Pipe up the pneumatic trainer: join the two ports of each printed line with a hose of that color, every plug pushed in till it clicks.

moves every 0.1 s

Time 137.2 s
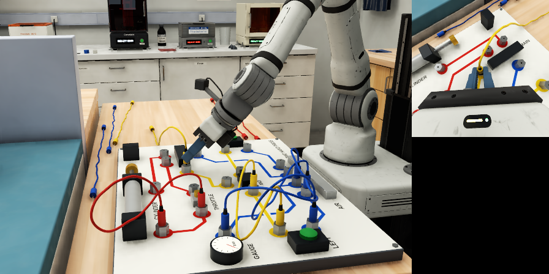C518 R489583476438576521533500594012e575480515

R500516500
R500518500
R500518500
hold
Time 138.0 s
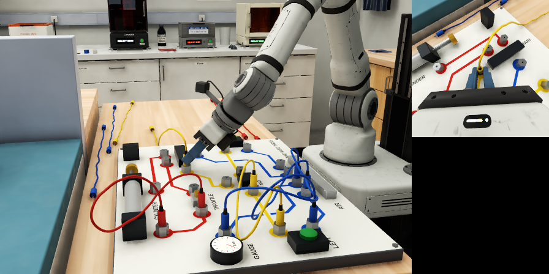C518 R489584476438576521533500594012e574480514

R500499500
hold
R500498500
hold
hold
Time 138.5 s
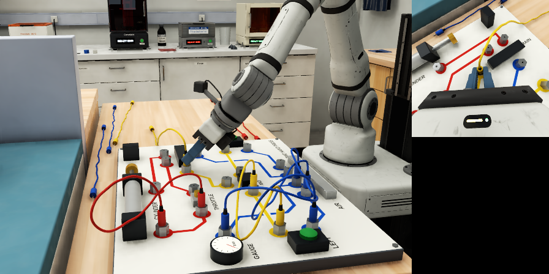C518 R489584476439577521533500594012e574480515

R500499500500500500510
hold
hold
hold
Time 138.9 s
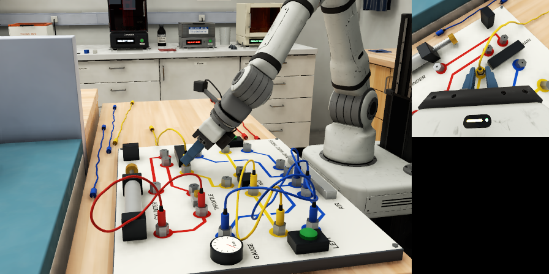C518 R488584476439577521533500594022e574480515

R503498499
R507494498501499499500
R511486498502497498500
R513479498504494496500
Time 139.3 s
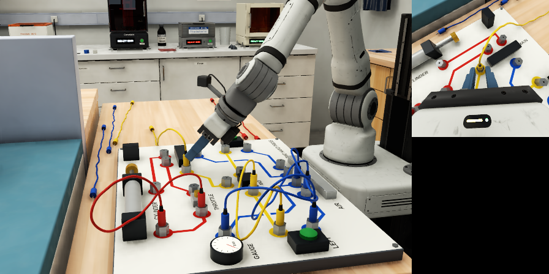C518 R492580475440578521530497595022e577479516

R512472501507491493500
R509469504511487489500
R503470510513484486500
R498473516514481485500
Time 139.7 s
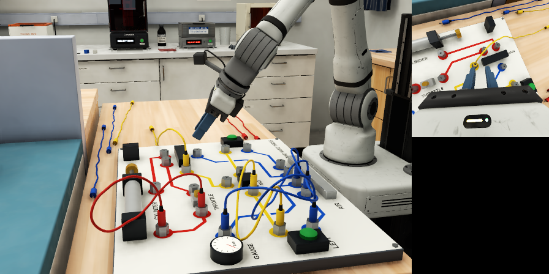C518 R495567478450583522508478597022e582475522

R493481524515480484500
R489488530516480484500
R486497535517480484500
R484503539516480484500
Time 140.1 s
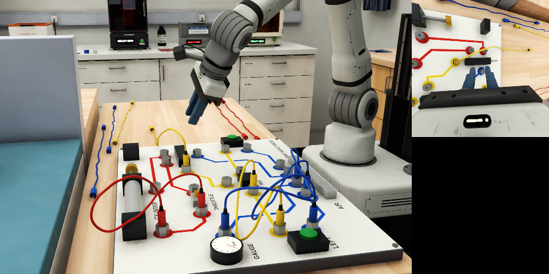C518 R490563492463588529472459587022e580475526

R483507543516480484500
R482509545516480484500
R482510546516479484500
R481510546516479484500
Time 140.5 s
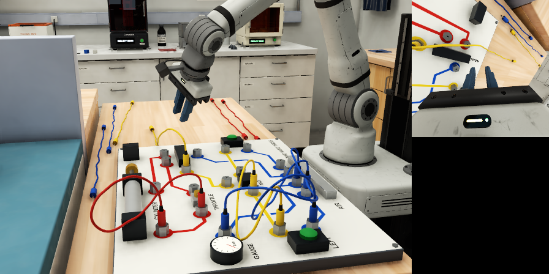C518 R482567511473588540438453563022e573477528

R481510546516480485500
R481510546516480485500
R481509546516480484500
R480509546516480484500
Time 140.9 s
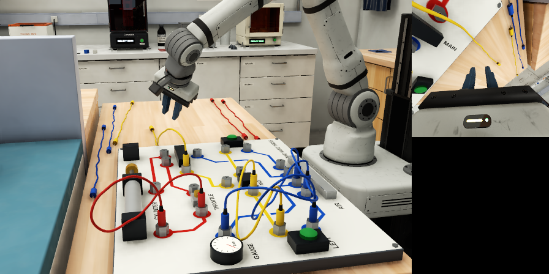C518 R475571529479583551416458534022e564480529

R480509545516480485500
R480509545516480485500
R480509545516480484500
R480510545515480485500
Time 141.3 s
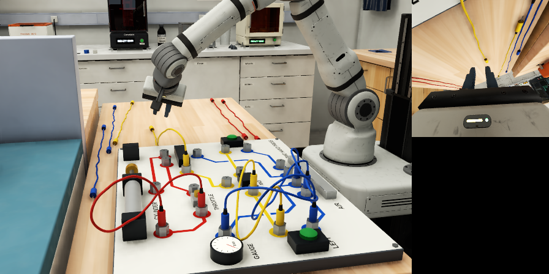C518 R465576551481573565402479495022e554485532

R481512542514482487500
R484513537512484488500
R486514528509488491500
R490513521506492494500
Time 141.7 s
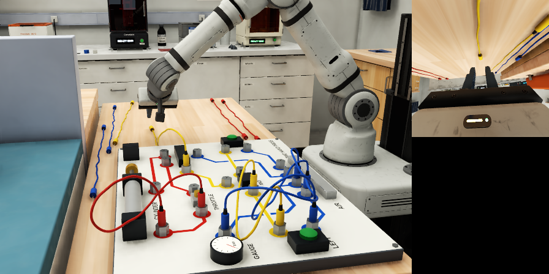C518 R459581564478566572404496474022e547489536

R495510513504495497500
R497507507
hold
hold
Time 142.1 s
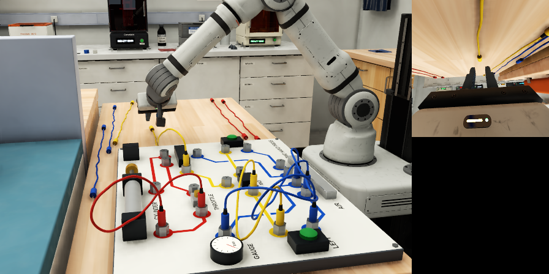C518 R457584568477564573405500470022e544491537

hold
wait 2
R499504507
R497508514500501500500
R495514519500502500500
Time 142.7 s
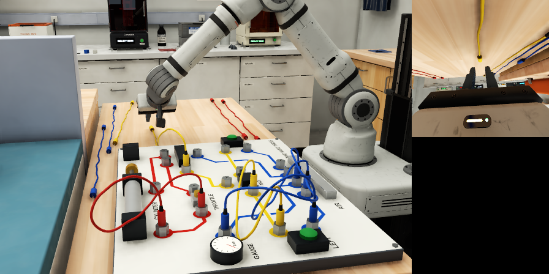C518 R457586571477564573405500470022e543492538

R494516520500502500500
R496517515
R498516508500501500500
R500513502
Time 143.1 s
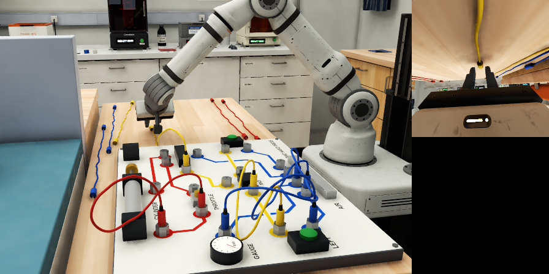C518 R455593577479564574404500472022e538496541

R500509500
R500505500
hold
R500502500
R500502500500500500477
hold
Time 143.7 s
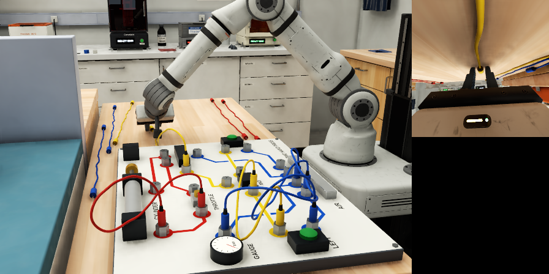C518 R455595577479564574404500473022e537497540

hold
hold
hold
hold
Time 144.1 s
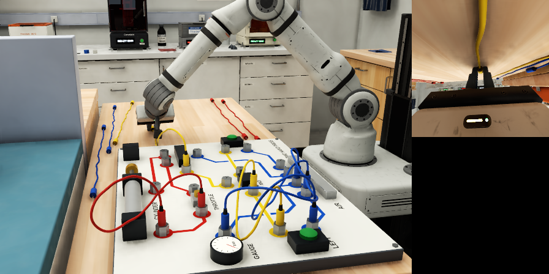C518 R455595577479564574404500473012e537497540

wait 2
R499498499
R500492497498500500500
R504482492497500500500
R508473485495501500500
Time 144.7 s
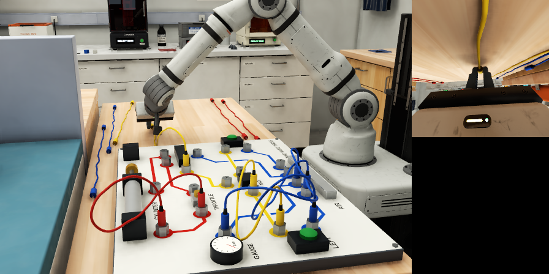C518 R456592576479566572404500473012e540495540

R512469476492502499500
R515468469489502499500
R519469464487502498500
R521470459486502498500
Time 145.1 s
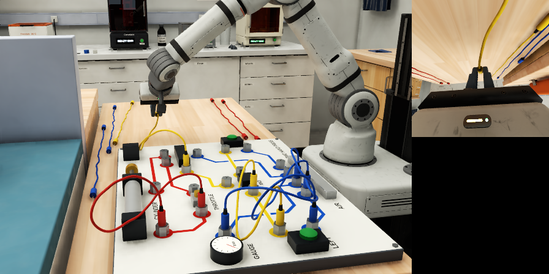C518 R462578563482576562403497475012e551486538

R521472457486503498500
R521473456485503498500
R521473456485503498500
R522473456485503498500
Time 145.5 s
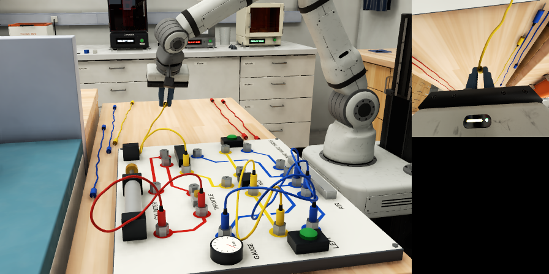C518 R471567544486588546402494480012e563480537

R522473456486503498500
R522473456486503498500
R522473455485502498500
R522473455485502499500
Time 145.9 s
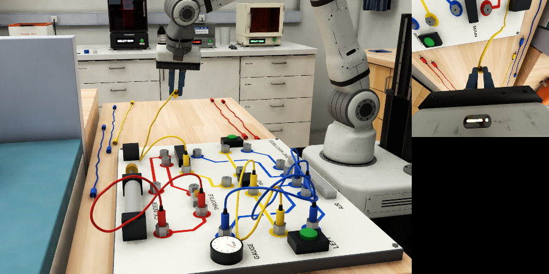C518 R479556528489595529401493484012e573476536

R521473455485503499500
R521473455486503498500
R521473456486503498500
R522472455485503498500
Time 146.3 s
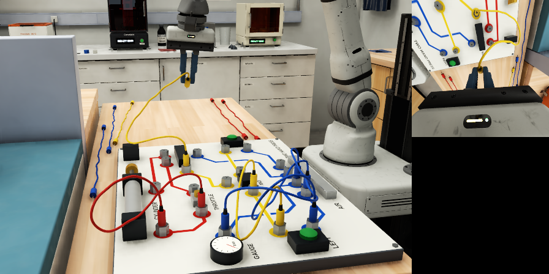C518 R490543506491599506401492490012e580473536

R522473454485502498500
R522475454485502498500
R523480452485503498500
R523485452484503498500
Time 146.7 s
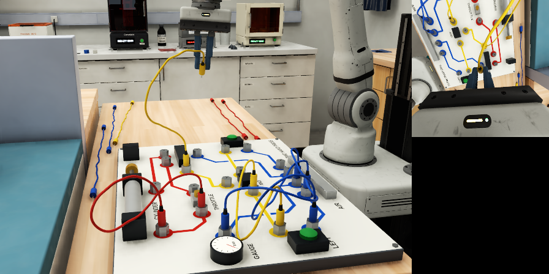C518 R499533486493599485400493495012e586472536

R522494452484503498500
R521504455483503498500
R518518462483503498500
R514531470483503498500
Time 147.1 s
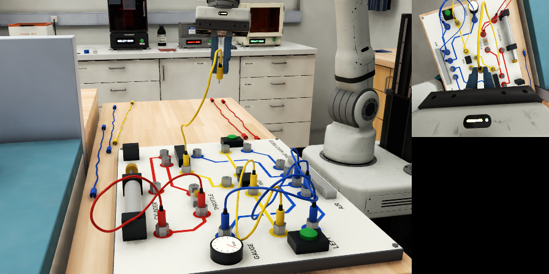C518 R509534467495592462400495501012e590471537

R508542479484503498500
R505548487486503498500
R502551493489502499500
R501552496491502499500
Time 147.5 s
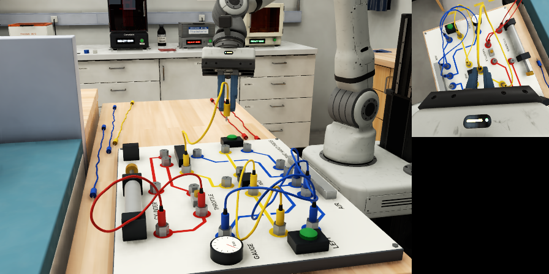C518 R511553460496583444400498505012e588471536

R500550498493502499500
R500545498494501500500
R501536497496500500500
R501528497498500500500
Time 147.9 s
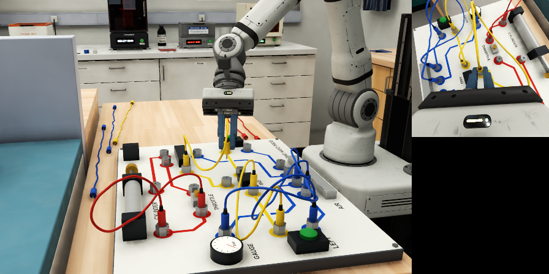C518 R511572459495577437400499506012e580474532

R500518497
R500510498
hold
hold
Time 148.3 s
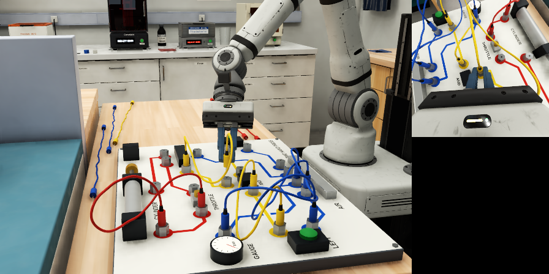C518 R511578458495577436400499506012e577475531

hold
hold
hold
hold
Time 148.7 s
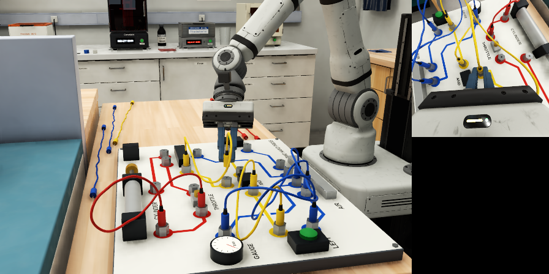C518 R511578458495577436400499506012e577475531

hold
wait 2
R500503499
R500506499
R500507500
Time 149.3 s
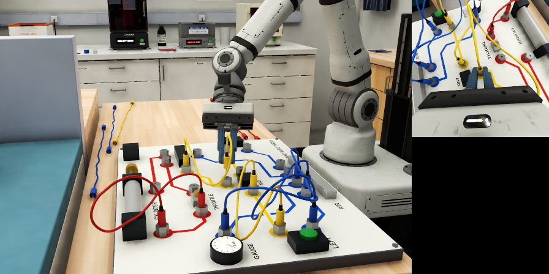C518 R511579458495577436400499506012e577475530

R501506500
R501506500
R500507500
R500505500
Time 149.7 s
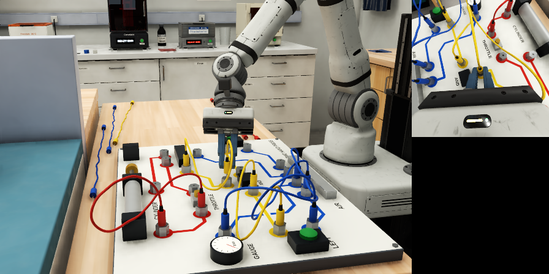C518 R511581458495577436400499506012e575476529

R500503500
R500503500
hold
hold
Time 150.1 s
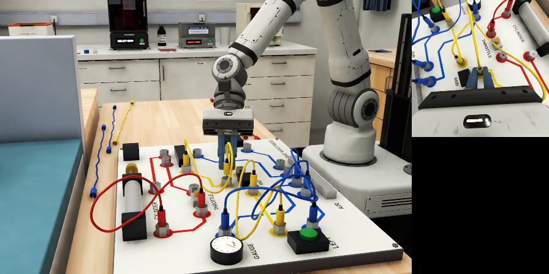C518 R511582458495576436400499506012e575476529

R500506500
R500510500
R500514500
R500515500
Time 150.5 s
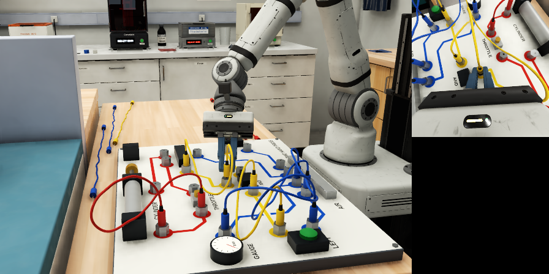C518 R511583458495575435400499506012e574476529

R500516500
R500517500
hold
R500512500
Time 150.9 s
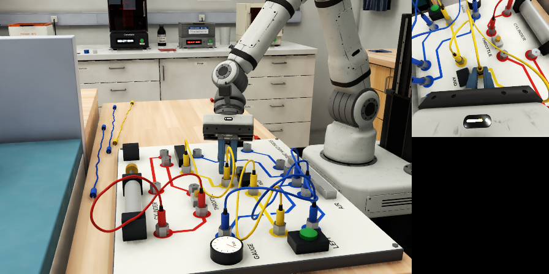C518 R511585458495575434400499506012e573477528

R500509500
R500505500
R500501500
R500498500
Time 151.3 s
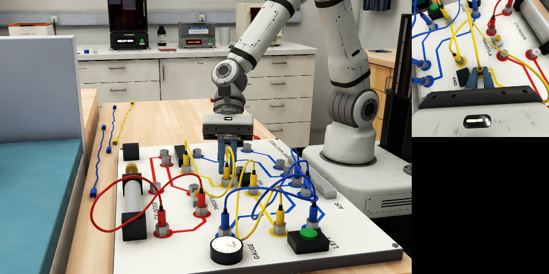C518 R511585458495576436400499506012e573477529

R500497500
hold
hold
R500499500499500500510
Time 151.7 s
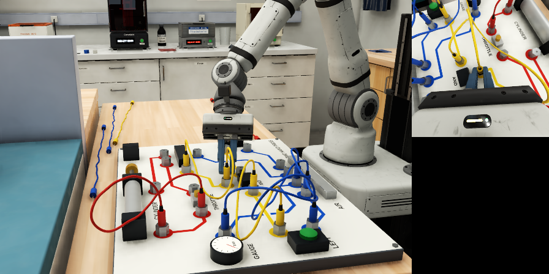C518 R511585458495577436400499506012e574477528

hold
R500500500
R500500501
R500498503
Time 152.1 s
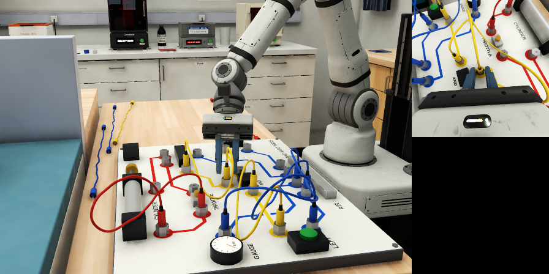C518 R511584458495576436400499506022e573477528

R500494506500501500500
R501486511500502499500
R501476515500502497500
R502466516501504495500
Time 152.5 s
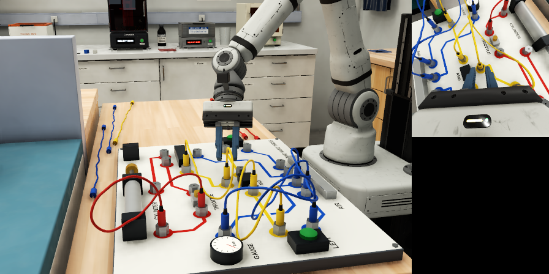C518 R511577463496577436400502509022e578475532

R501458513501506494500
R501452508501508492500
R500450505501510490500
R500449503501511489500
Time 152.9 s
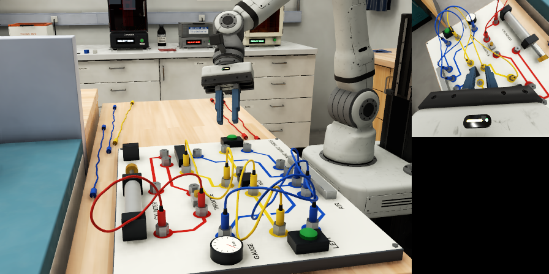C518 R512556466497578438404514522022e588471538

R501449504501512488500
R502455509501514486500
R503463515500516484500
R503475523500517482500
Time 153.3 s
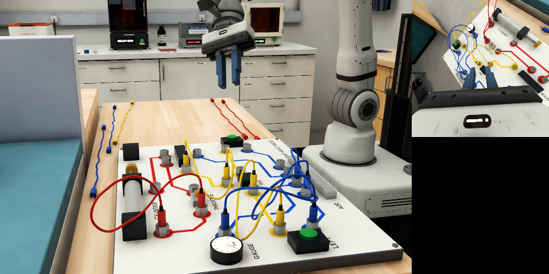C518 R513538471501579438416534542022e595470542

R505487530501519481500
R505499536502520480500
R507507539502520479500
R506513540501520479500
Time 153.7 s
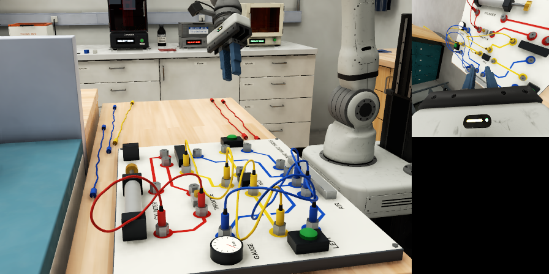C518 R515538487507579439445554564022e598470545

R506516540501520479500
R507519541502520479500
R507521541502520479500
R507521541502520480500
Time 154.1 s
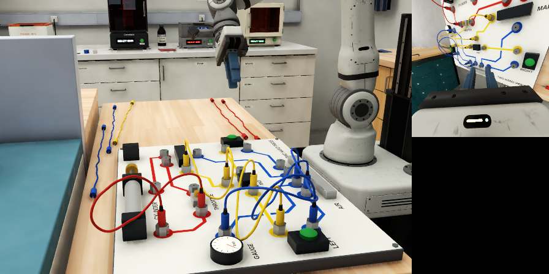C518 R518545503512577438480563575022e598470546

R506521540502520480500
R506521540502520479500
R506522540502520479500
R506522540502520479500
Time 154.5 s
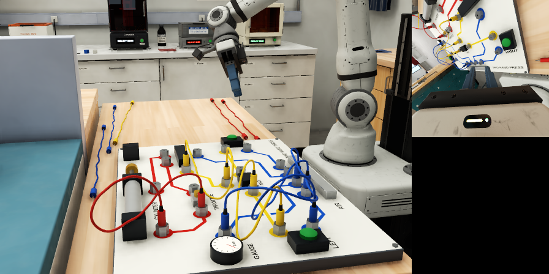C518 R521556522516574435528560575022e594470548

R506521540502520480500
R506521540502520480500
R506521540502520479500
R505521540502520479500
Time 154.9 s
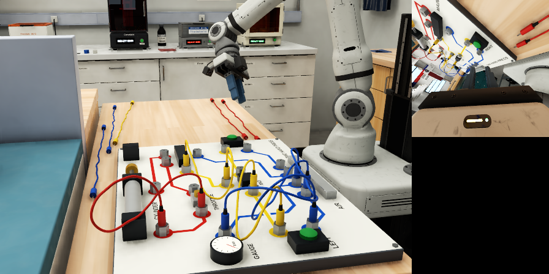C518 R523564539518570431566544561022e586471554

R505522540502520480500
R506522540502520480500
R506522538502520480500
R505522534502518481500
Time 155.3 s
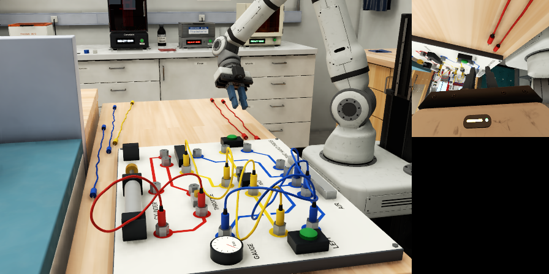C518 R526574556517566427591519538022e578475563

R504522529502516484500
R504522521502512488500
R503520512501508491500
R502514505501505495500
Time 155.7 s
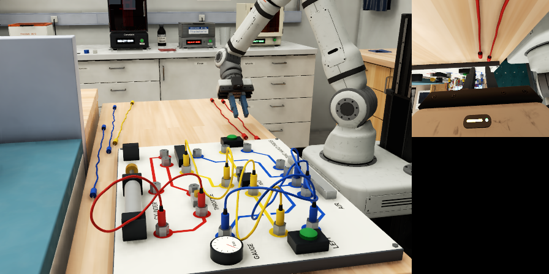C518 R527582564516564425597503523022e572479571

R501509501501502498500
R501504500
R499501500500500500500
R499500500
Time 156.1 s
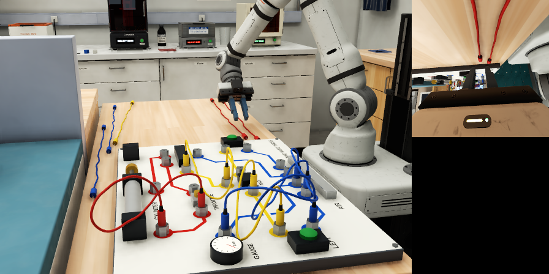C518 R527584564516564425598501521022e570479572

hold
hold
hold
R502503494
R503508487500501500500
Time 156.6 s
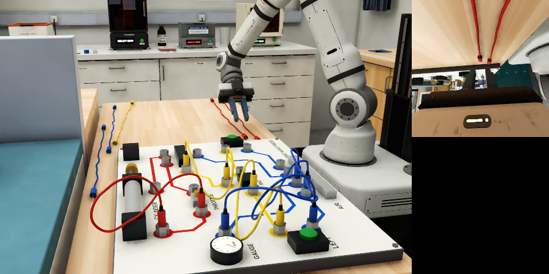C518 R528585563516565425598501521022e570479572

R504513480
R505516479500501500500
R504517484
R502516492500501500500
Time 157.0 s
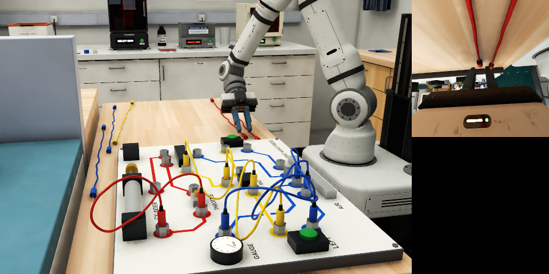C518 R529592555515564425598501520022e568480570

R500513497
R501510499
R501506500
hold
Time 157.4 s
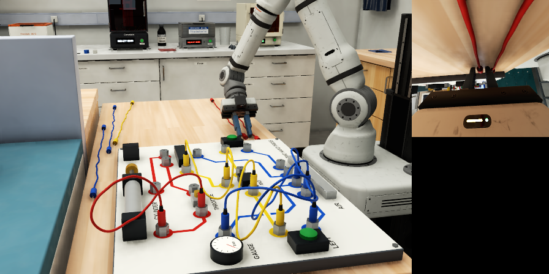C518 R529596554514564425598501519022e566481572

R500502501500500500478
hold
hold
hold
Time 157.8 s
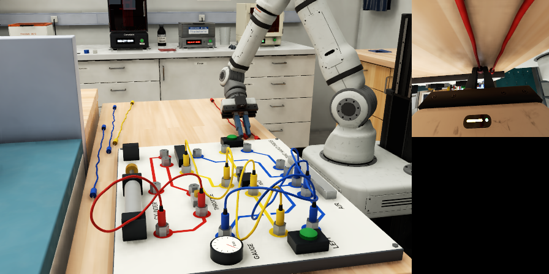C518 R529596555514564424598501519012e565482572

hold
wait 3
R499498499502500500500
R497492498503501500500
R495481494505501500500
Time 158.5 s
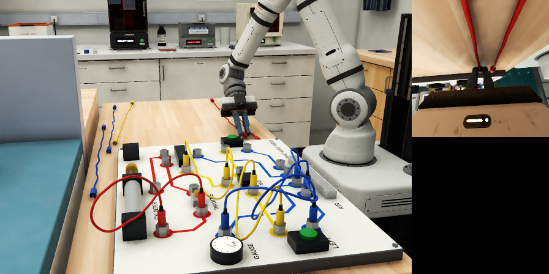C518 R529593554514566426598500518012e567480571

R492473489508502500500
R486468482513503499500
R481468476518505498500
R476472470521506499500
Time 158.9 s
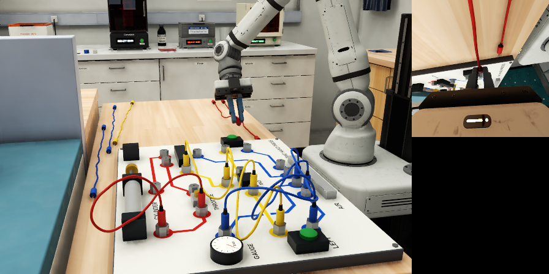C518 R522580546512581442599495513012e580473558

R472477466522506499500
R470483464523507499500
R469488463523507499500
R469491461523507499500
